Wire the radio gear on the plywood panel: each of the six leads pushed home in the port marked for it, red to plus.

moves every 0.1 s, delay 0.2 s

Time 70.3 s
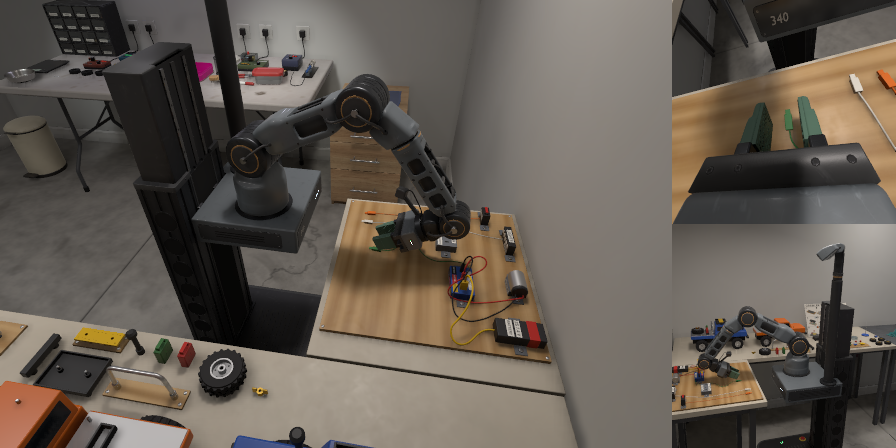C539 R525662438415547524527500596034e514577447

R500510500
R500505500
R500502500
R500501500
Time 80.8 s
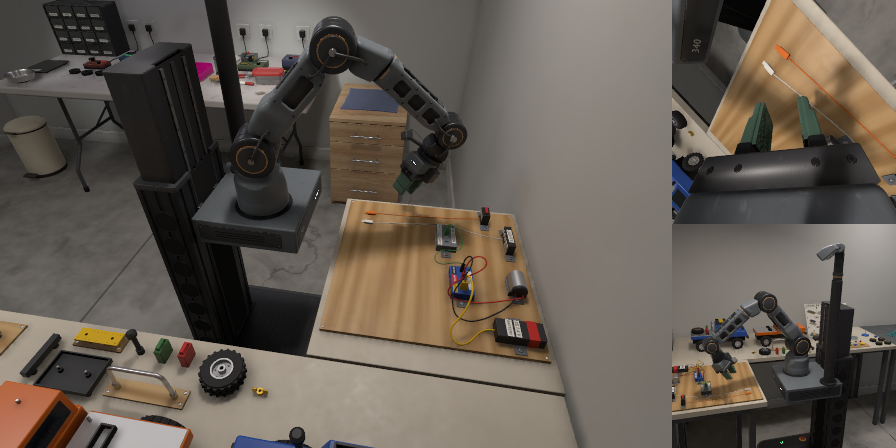C539 R541645470447585506564535569034e498553470

R484503508512488510500
R484505507512489510500
R485506506512489510500
R486507505512489510500
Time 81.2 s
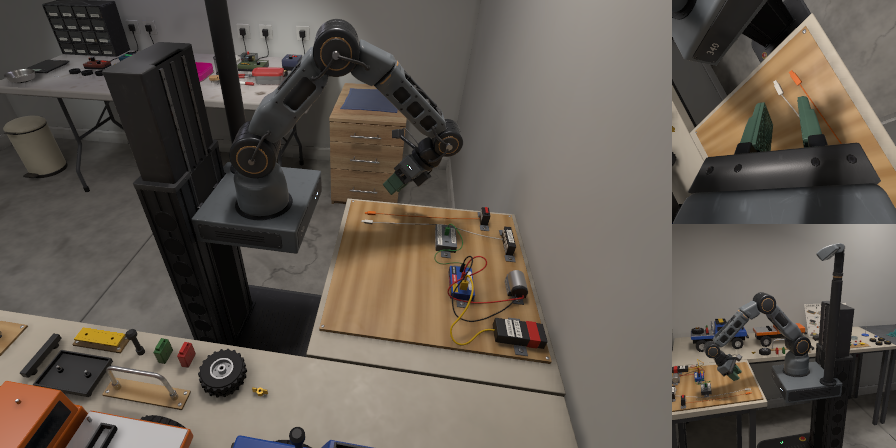C539 R534646474435575510546529584034e501556470

R488507505512489510500
R489508504512489510500
R490509504512488509500
R491511503512488509500
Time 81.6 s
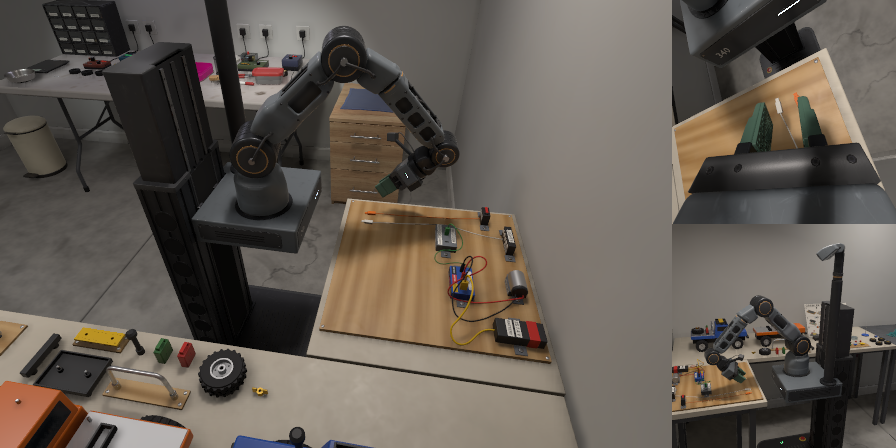C539 R529649476424564511531520593034e506560471

R492511502511489509500
R494513501510491509500
R495514501508492507500
R497514501505495504500
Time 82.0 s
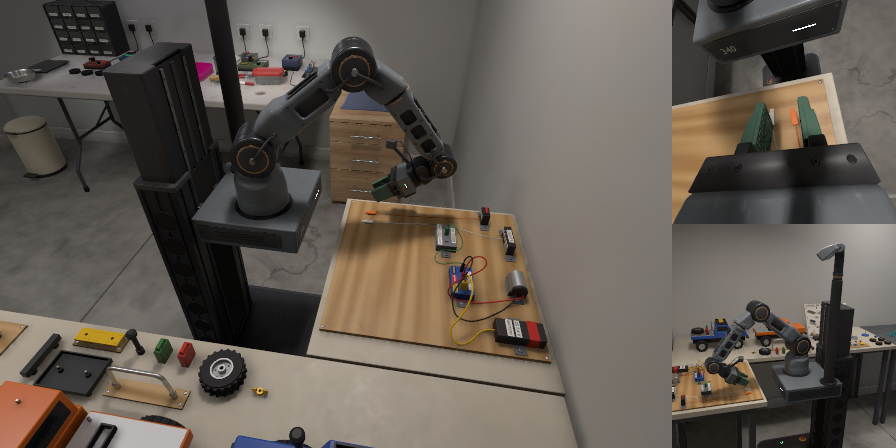C539 R525653477415552508513506599034e511567473

R498512500503498502500
R499507500
R500503500500500500500
hold
